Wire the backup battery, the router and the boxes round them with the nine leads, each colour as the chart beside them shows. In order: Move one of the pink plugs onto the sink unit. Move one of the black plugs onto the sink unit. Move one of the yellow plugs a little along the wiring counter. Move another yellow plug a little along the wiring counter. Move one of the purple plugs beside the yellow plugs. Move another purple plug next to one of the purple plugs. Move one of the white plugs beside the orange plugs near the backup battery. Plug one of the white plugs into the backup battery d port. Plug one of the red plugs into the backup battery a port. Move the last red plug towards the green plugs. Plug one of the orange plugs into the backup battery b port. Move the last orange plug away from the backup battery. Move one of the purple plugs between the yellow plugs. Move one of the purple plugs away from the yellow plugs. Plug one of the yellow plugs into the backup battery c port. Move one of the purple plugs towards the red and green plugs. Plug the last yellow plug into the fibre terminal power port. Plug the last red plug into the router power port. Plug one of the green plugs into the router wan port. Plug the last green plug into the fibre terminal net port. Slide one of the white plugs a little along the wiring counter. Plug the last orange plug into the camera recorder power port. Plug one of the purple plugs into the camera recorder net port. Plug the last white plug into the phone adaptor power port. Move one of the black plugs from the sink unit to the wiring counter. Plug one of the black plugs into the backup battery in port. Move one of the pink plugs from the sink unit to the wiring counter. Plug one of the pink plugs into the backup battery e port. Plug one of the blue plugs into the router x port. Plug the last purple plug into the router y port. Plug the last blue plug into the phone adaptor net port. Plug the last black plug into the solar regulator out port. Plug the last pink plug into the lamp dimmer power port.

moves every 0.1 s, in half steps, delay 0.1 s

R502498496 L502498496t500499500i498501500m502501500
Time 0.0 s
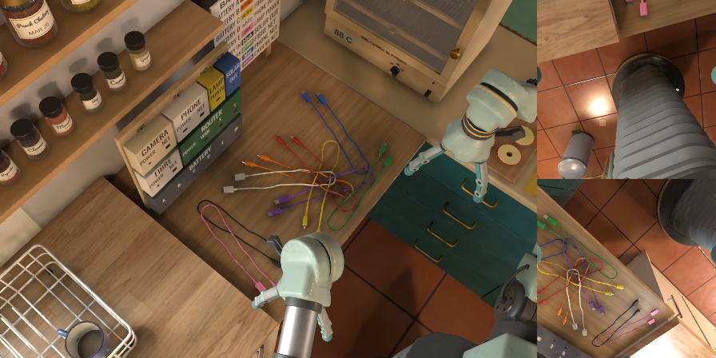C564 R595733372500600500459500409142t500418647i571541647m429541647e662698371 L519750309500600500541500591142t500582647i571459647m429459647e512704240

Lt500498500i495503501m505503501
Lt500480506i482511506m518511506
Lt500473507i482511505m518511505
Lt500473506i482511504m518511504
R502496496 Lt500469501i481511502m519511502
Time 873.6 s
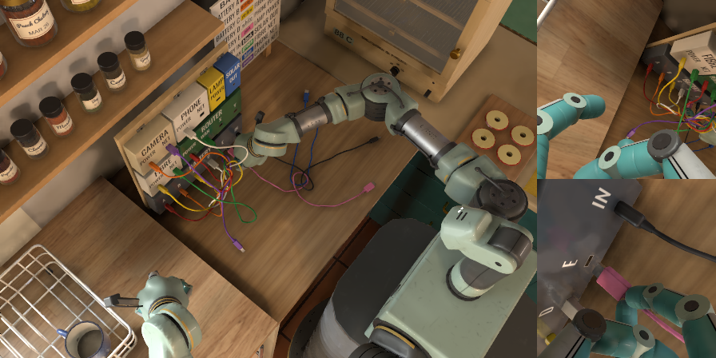C564 R485819425465588530569547445013t500528599i507504644m494503644e572757431 L449760320472577558467436569041t500471602i524486647m475486646e482728219

R501498504496496498500
R496498508491492495500
R495500512488490492500
R493500511488490492500
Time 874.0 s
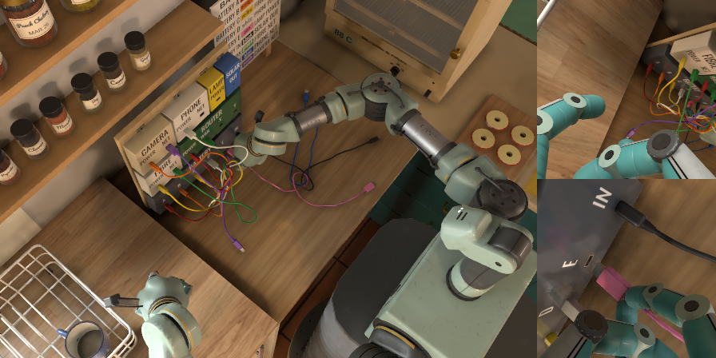C564 R485820426465590527571544446012t500528599i507504644m494503644e572757431 L449760320472577558467436569041t500471602i524486647m475486646e482728219

R496500508492492496500
R498498504
hold
hold
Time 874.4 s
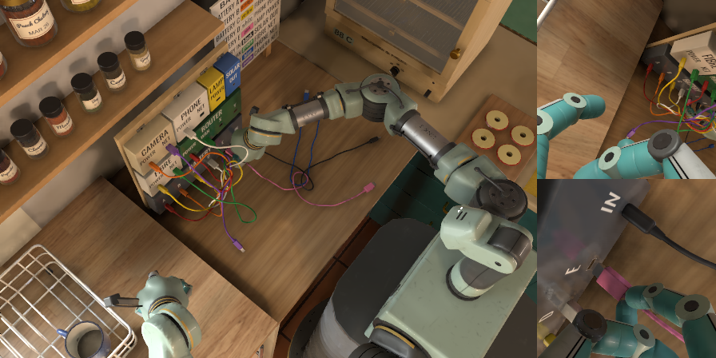C564 R484820427467592522575540447013t500528599i507504644m494503644e572757431 L449760320472577558467436569041t500471602i524486647m475486646e482728219

hold
hold
R500500503499498498500
R497502503496498498500
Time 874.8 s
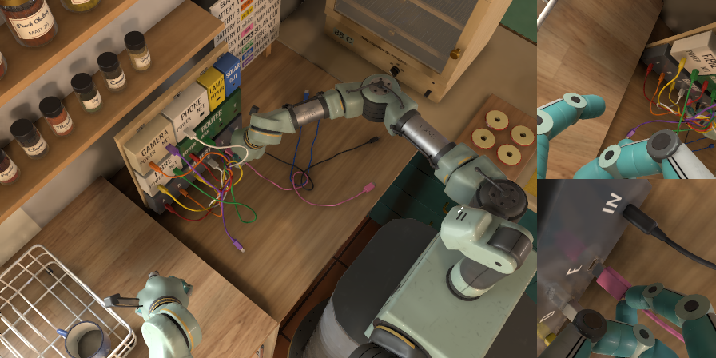C564 R484820427467592522575540447012t500528599i507504644m494503644e572757431 L449760320472577558467436569041t500471602i524486647m475486646e482728219

R493504504
R491504502
R494500505
R497498505
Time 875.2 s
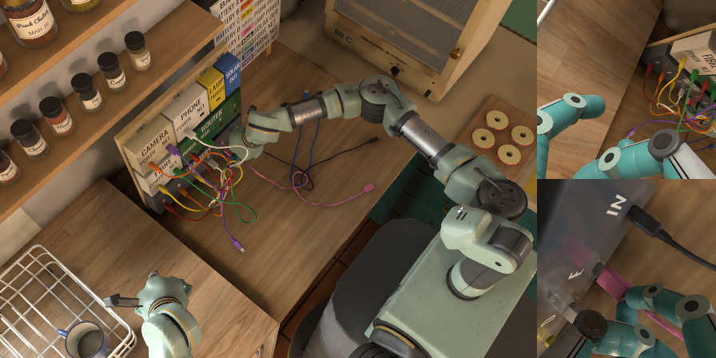C564 R482821427467592520576538447013t500528599i507505644m494504645e570758430 L449760320472577558467436569041t500471602i524486647m475486646e482728219

hold
hold
R500496503
hold
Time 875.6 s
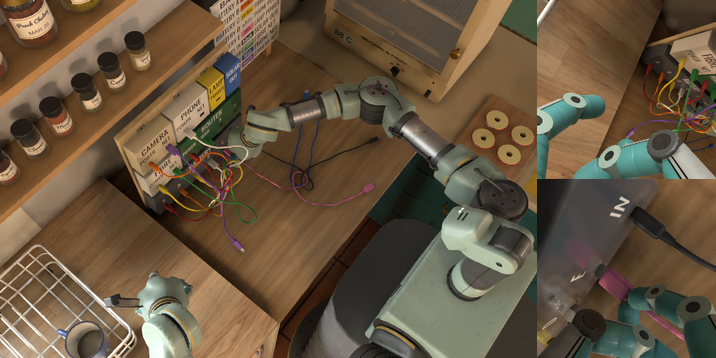C564 R482821428467592520576538447014t500528599i507507645m494505645e570758430 L449759320472577558467436569041t500471602i524486647m475486646e482728219

hold
hold
R504498499
R509498495
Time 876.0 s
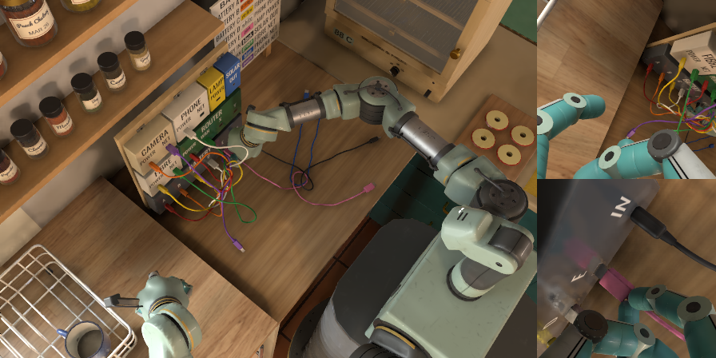C564 R482821428467593519576538447015t500528599i507507645m494506645e570758430 L449760320472577558467436569041t500471602i524486647m475486646e482728219

R512498493
R515498493
R513496494
hold
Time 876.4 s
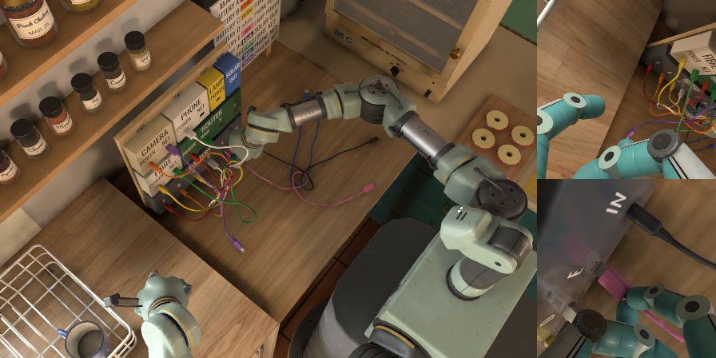C564 R483821427467592520576538447013t500528599i507505644m494504645e571758431 L449760320472577558467436569041t500471602i524486647m475486646e482728219

R506496498
hold
hold
hold
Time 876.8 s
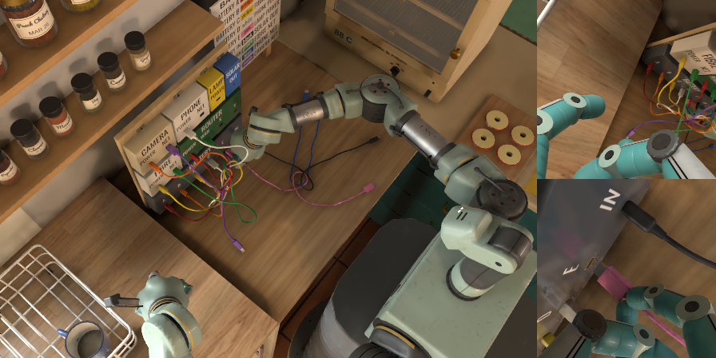C564 R483821427467592520576538447013t500528599i507505644m494504645e572758431 L449759320472577558467436569041t500471602i524486647m475486646e482728219

R501494502502496499500
R501490504502494499500
R501490504502494499500
hold
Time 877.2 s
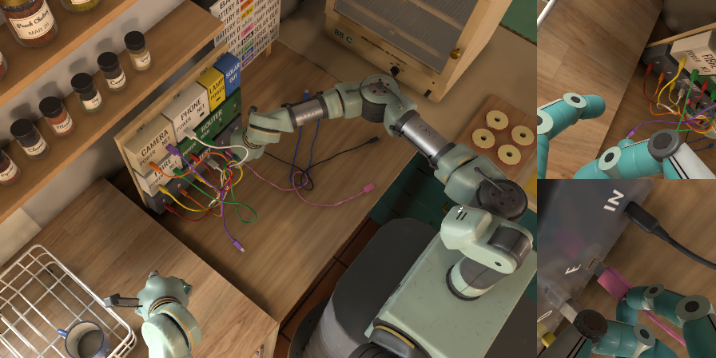C564 R483820427467592520577538449013t500528599i507505644m494504645e571757431 L449760320472577558467436569041t500471602i524486647m475486646e482728219

R504496502500498500500
hold
hold
hold
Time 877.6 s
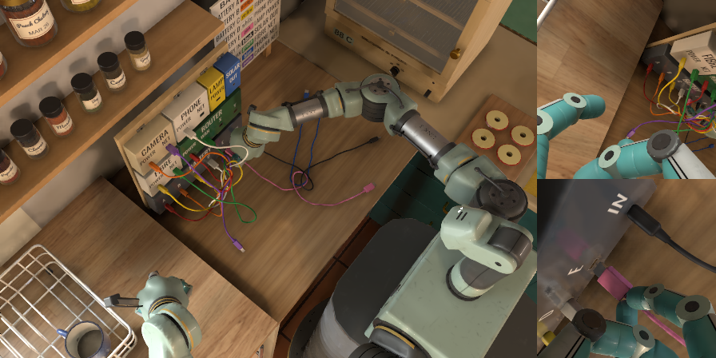C564 R483820427467593519578538450013t500528599i507505644m494504645e571757431 L449760320472577558467436569041t500471602i524486647m475486646e482728219

R500498500498500501500
R497500503
R494502502
R494502502498500501500
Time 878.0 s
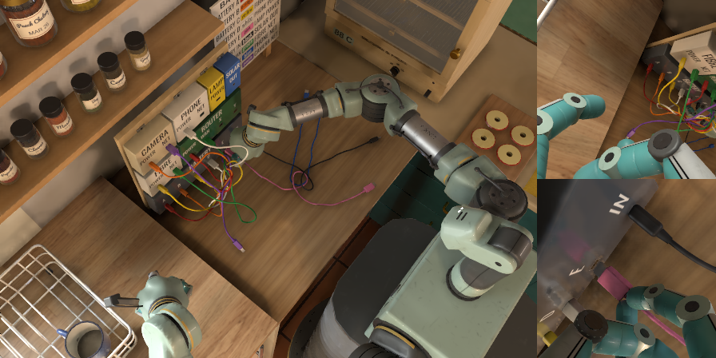C564 R483820428467592519577538449013t500528599i507505644m494504645e571757431 L449760320472577558467436569041t500471602i524486647m475486646e482728219

R494500502
R497498505
hold
hold
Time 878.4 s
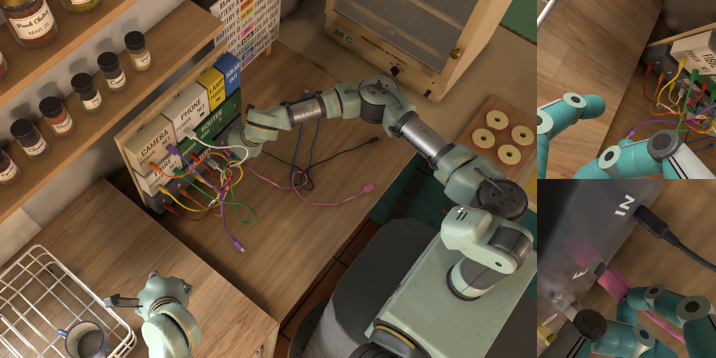C564 R482821428467593518577538449014t500528599i507506644m494504645e571758430 L449759320472576558467436569041t500471602i524486647m475486646e482728219

hold
hold
R498496501
R497494500
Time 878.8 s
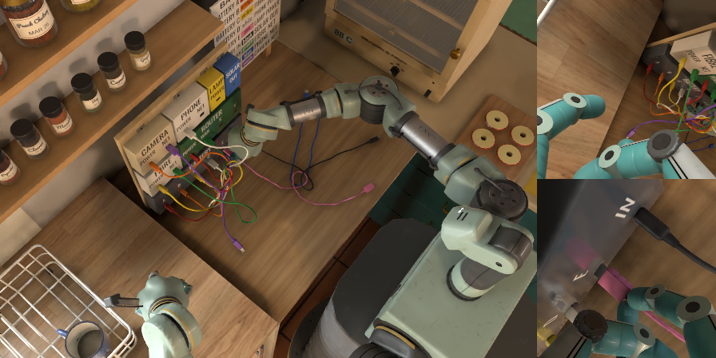C564 R482821428467593518577538449014t500528599i507506645m494505645e570758430 L449760320472577558467436569041t500471602i524486647m475486646e482728219

R497492503
R500492506
R501494507
R502498509
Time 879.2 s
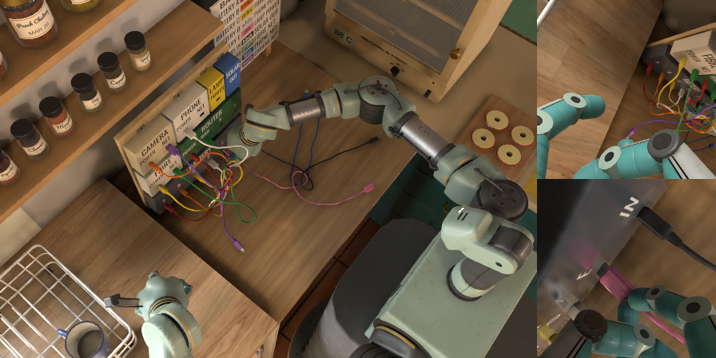C564 R481820428467593518578538449015t500528599i506507645m494505645e570757430 L449759320472577558467436569041t500471602i524486647m475486646e482728219

R501500507501500502500
R498502504
hold
R497496503
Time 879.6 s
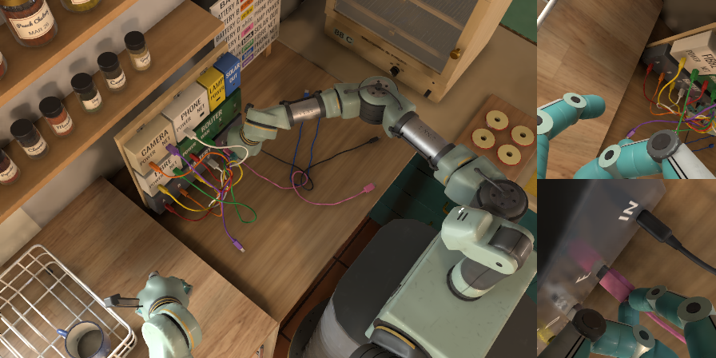C564 R481821428467593518577538449015t500528599i506508645m494506645e570758430 L449759320472577558467436569041t500471602i524486647m475486646e482728219

Rt500500503
Rt500499500
hold
Rt500500498
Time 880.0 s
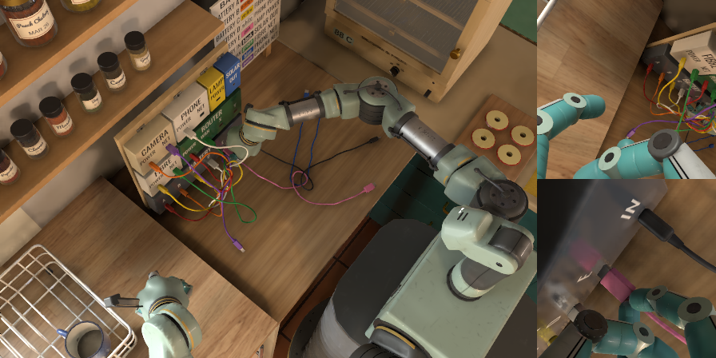C564 R481821428467593518577538449015t500527600i506508645m494506645e570758429 L449759320472577558467436569041t500471602i524486647m475486646e482728219

hold
hold
R501496504504500507500
R502496506507500512500
R502496509514500522500
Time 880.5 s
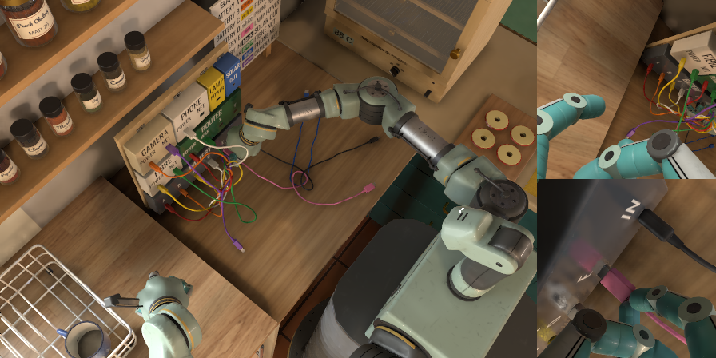C564 R481821428466592519577539449016t500528599i506508645m494507645e571758430 L449760320472577558467436569041t500471602i524486647m475486646e482728219

R501496507519500529500
R496496511518500527500
R490492513514500520500
R484490518
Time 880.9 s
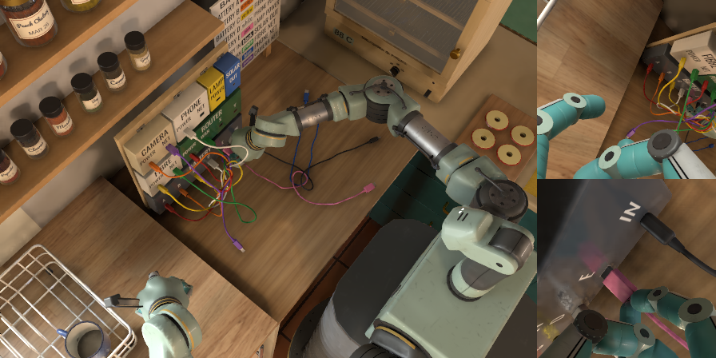C564 R481820429455585526571552453018t500528599i506510645m493508646e575761433 L449759320472576558467436569041t500471602i524486647m475486646e482728219

R480488522
R477488525
R473486528t500500501i495492497m508491495
R475488529
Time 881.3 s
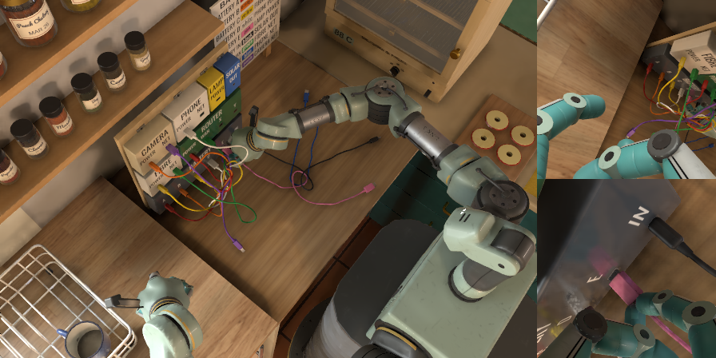C564 R479820430453584527571554454025t500528599i505517645m493515647e574761432 L449759320472576558467435569041t500471602i524486647m475486646e482727219

R476490528t500500502
R479492525t500500502
R485494523505502506500t500500502
R494496515
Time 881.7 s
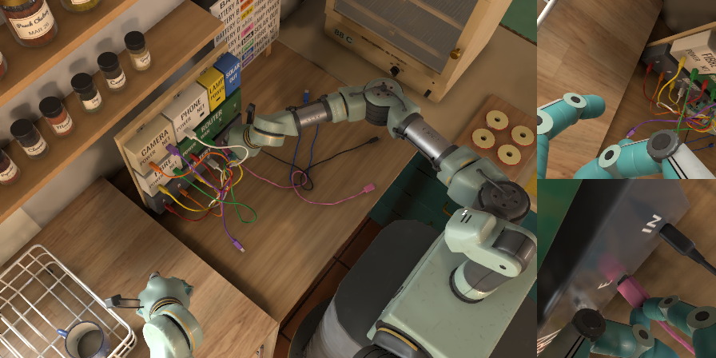C564 R478819430454585526571553454033t500528601i504523646m491520648e573761431 L449759320472576558467436569041t500471602i524486647m475486646e482727220

R505500506
R513504500
R519506495
R515502496
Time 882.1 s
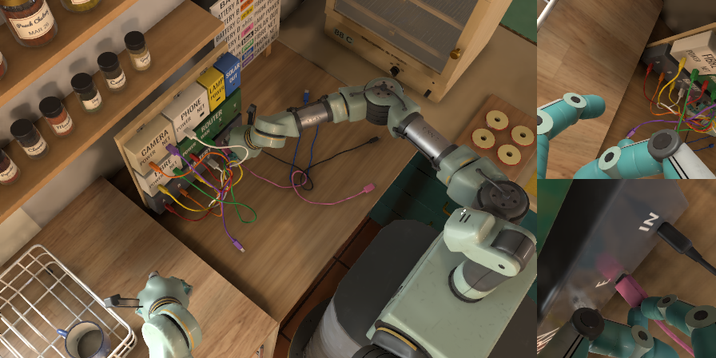C564 R479820430453584527570554454026t500528602i504518645m491514647e575761432 L449760320472577558467436569041t500471602i524486647m475486646e482727220

R510500499
hold
Rm509494495
Ri497493497m509494495
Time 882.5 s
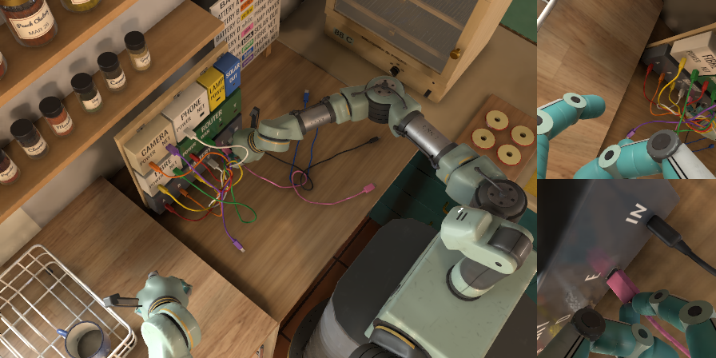C564 R480820429452583528570555454019t500528602i504511645m491508647e576762433 L449759320472577558467436569041t500471602i524486647m475486646e482728219

Rt500500498m508493495
R502496506501502502500t500500497i496493497
R502494509501506502500i496493497
R501494510501512502500e484490493
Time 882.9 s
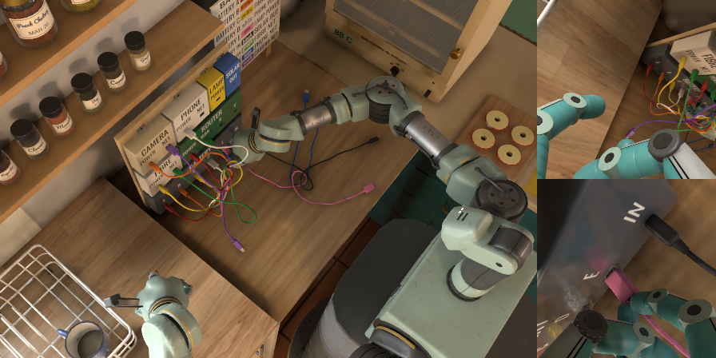C564 R481820429452583528569555454017t500528600i504510644m491506646e576762433 L449759320472576558467436569041t500471602i524486647m475486646e482728219

R497492513503520500500e477486488
R494490515503524500500e472486485
R494490518e476492487
R494488521503512500500e484496490
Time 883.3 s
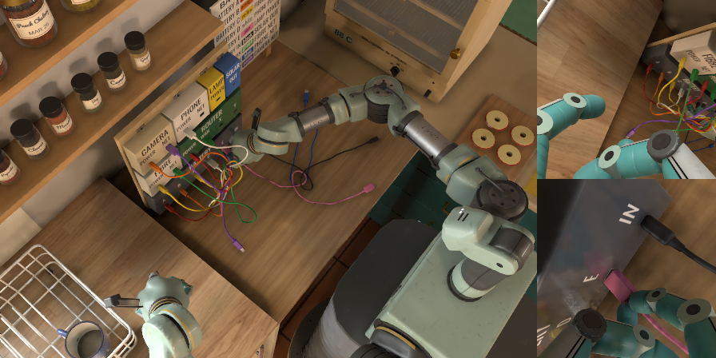C564 R480820429455583532565555448017t500528599i505509645m491507647e573759431 L449759320472576558467436569041t500471602i524486647m475486646e482728219

R492486522t500500503i495493496m508493495
R491486523i495491496m508491495
R489484525t500499500i496489496m508489494
R487484522i497488496m508488494
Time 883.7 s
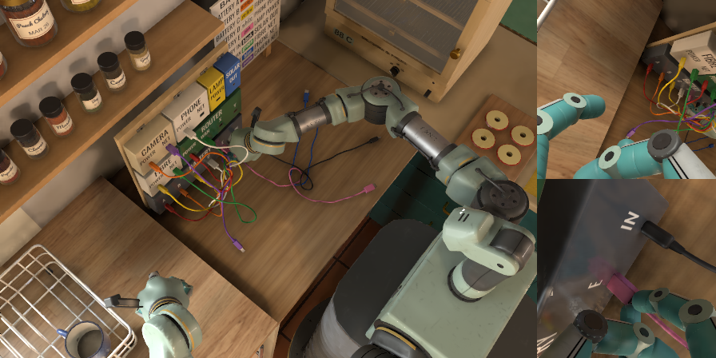C564 R480819430457584533564554446021t500528602i506512646m490510647e572759431 L449759320472576558467436569041t500471602i524486647m475486646e482727219

R483484520t500500498i497488496m509489494
R482490515
R480494514
R483500514
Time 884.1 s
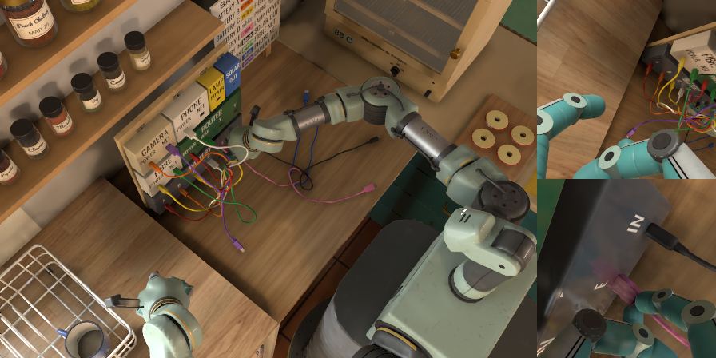C564 R479818430458584533564554445024t500528600i507515646m491513647e571758430 L449759320472576558467436569041t500471602i524486647m475486646e482727219

R484502519
R487504524t500500502
R486500527t500500503
R486498530i495488497m505490496
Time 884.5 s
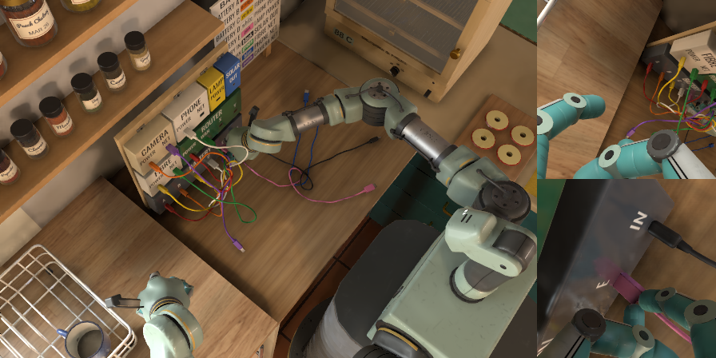C564 R479818430458584533564554445025t500528600i509516647m492512646e570759430 L449759320472576558467435569041t500471602i524486647m475486646e482727220

R483496530i496490497
Rt500500498
R485498526m506487496
R491500521
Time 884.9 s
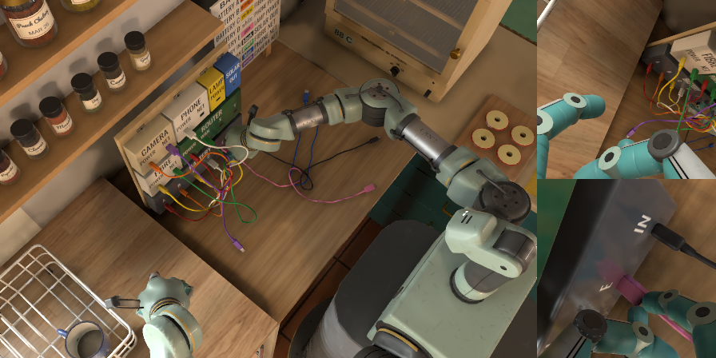C564 R478818431458585533565553445030t500528601i509521647m492517646e570759429 L449759320472576558467435569041t500471602i524486647m475486646e482727220

R500504513
R509508505
R519510495t500500501m509494496
R519506489t500500502m504498498
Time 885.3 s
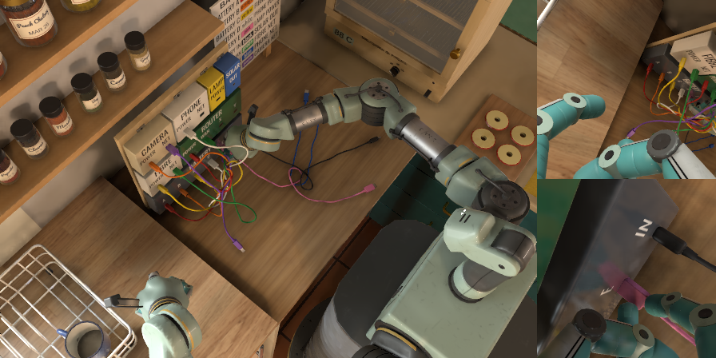C564 R478819432458584534564554445021t500528600i506520645m496504644e571759430 L449760321472577558467436569041t500471602i524486647m475486646e482727220

hold
R509498495
Rt500500498i498493498
hold
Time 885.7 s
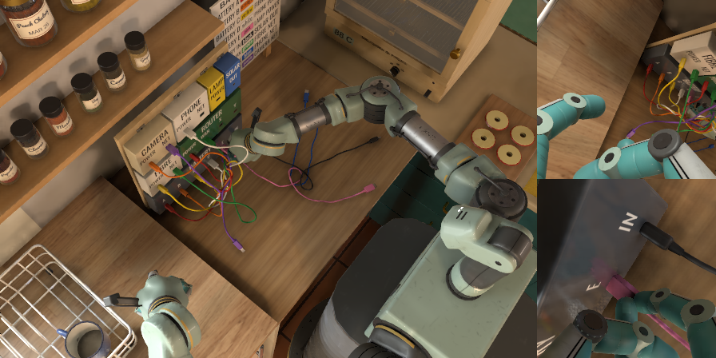C564 R480820430457583535563556446013t500528602i506511645m497501642e572759431 L449760320472577558467436569041t500471602i524486647m475486646e482728219

Ri506496502m496503504
Rm491506504
Ri507495502
Rt500500501i503498501m490507503
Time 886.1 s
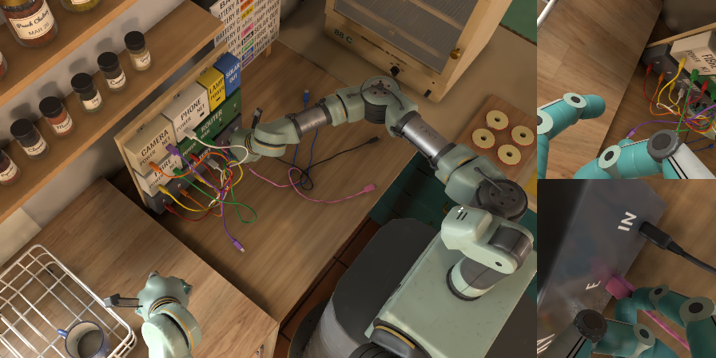C564 R480819430456583535563556446016t500528600i511507646m494503645e573759431 L449759320472577558467436569041t500471602i524486647m475486646e482728219

Ri501500500m490508503
Rt500500502m488509504
Rt500500502m488508504
Rm495502502
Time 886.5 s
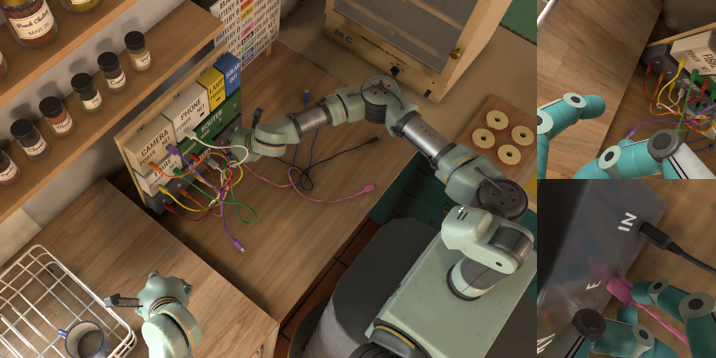C564 R480819430456583535563556446025t500528601i512507647m483511648e573759431 L449759320472577558467436569041t500471602i524486647m475486646e482728219

Rt500500498m504496499
Rm508494498
hold
Rm505497498
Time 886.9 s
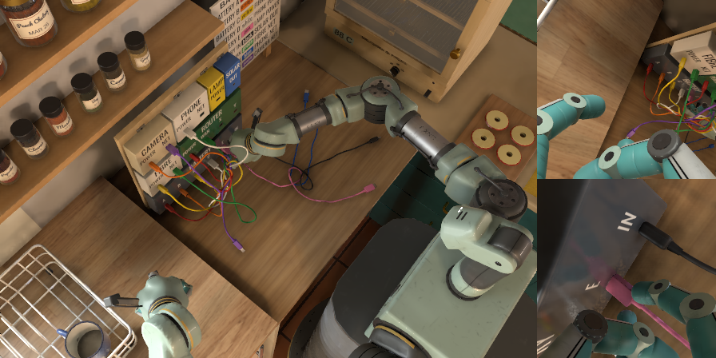C564 R480820430456583535563556446024t500528600i512507647m485509648e573759431 L449760320472577558467436569041t500471602i524486647m475486646e482728219

Rm505497498
Rt500500501m507496497
Rm507496497
R504496499t500500502m507496497
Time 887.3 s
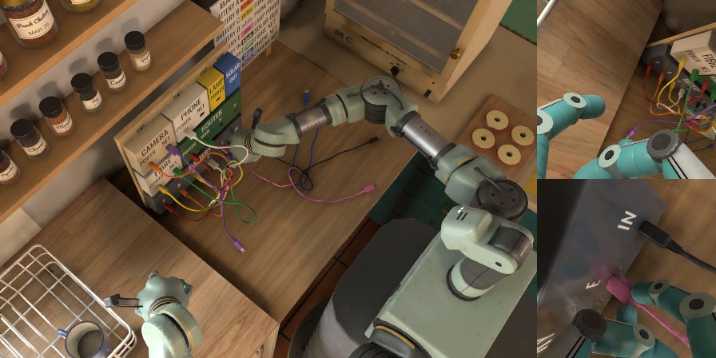C564 R480819430456583535563556446021t500528600i512507647m489507646e573759431 L449759320472576558467436569041t500471602i524486647m475486646e482728219

R507488499t500500502m505496498
R515476496m504497499
R525460495500504500500m501499500
R537452498500508500500t500500498m498501501
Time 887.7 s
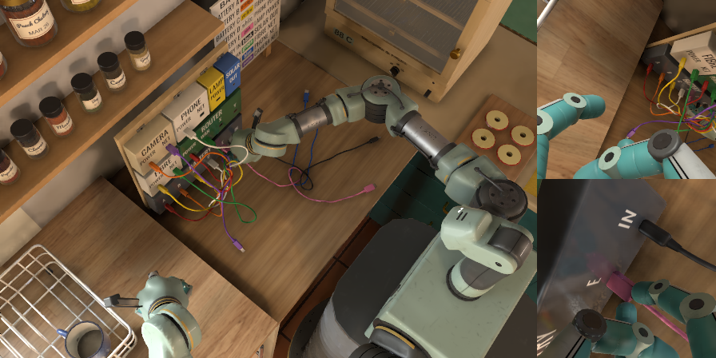C564 R481818430456583535563556446018t500528602i512507647m493504645e574758432 L449760320472577558467436569041t500471602i524486647m475486646e482728219

R553452510501516502500t500500497m496503501e524458519
R568460531501526502500e532454523
R582474554503538503500e543460526
R592486572504544502500e542458525
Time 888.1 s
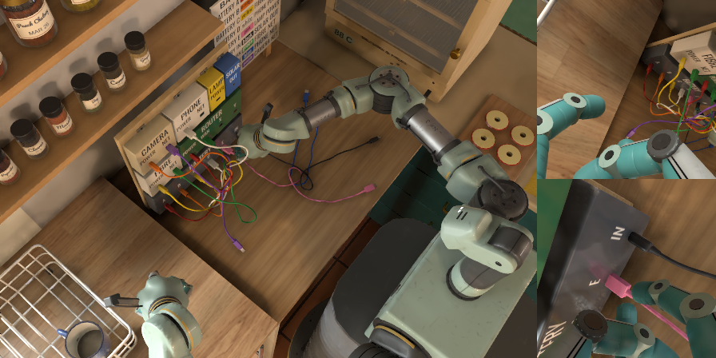C564 R489811432459582540557557441020t500528600i512507647m489506646e579750436 L449759320472577558467436569041t500471602i524486647m475486646e482727219

R597496581504548502500t500500501e545462522
R598500582504550502500t500500502e542456519
R598500582504552502500t500500502e541468518
R598504582506552500500t500500502e538470515
